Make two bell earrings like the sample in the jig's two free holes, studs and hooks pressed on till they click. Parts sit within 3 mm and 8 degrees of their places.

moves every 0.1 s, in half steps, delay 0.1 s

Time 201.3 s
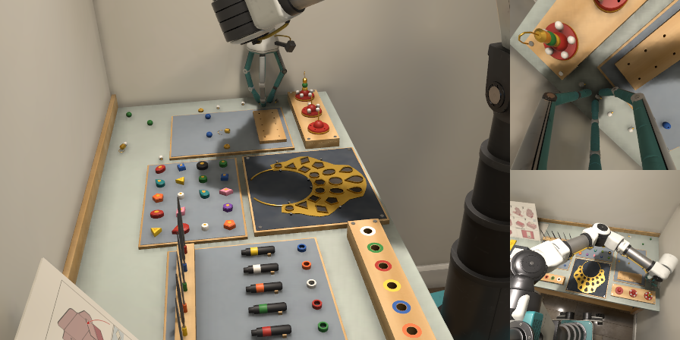C532 R501661600498600505409500459013t500488700i512507701m490506700e494574505

hold
Ri498499500
Rt500501500m503499499
Rm504499499
Rm505499499
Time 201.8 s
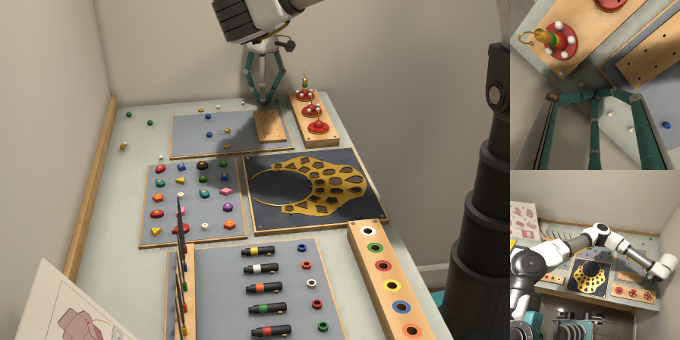C532 R501661600498600505409500459008t500491700i511506701m492504700e494574505

hold
Rm504500499
Rm503501499
R503488497501502498500m503502499
R503470497500504496500m502502499
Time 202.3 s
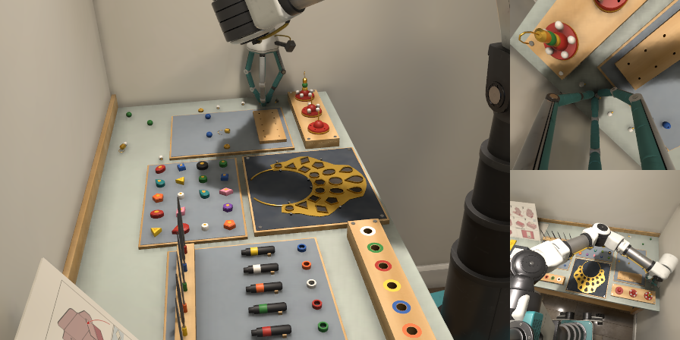C532 R501661600498600505409500459007t500491700i511506701m493504700e494574505

R505454489498508484500e487486488
R510450476495516470500m501500500
R514458460495522455500m500498500
R517468453497526445500i498499500m500497500
R520476452499528439500m500496500
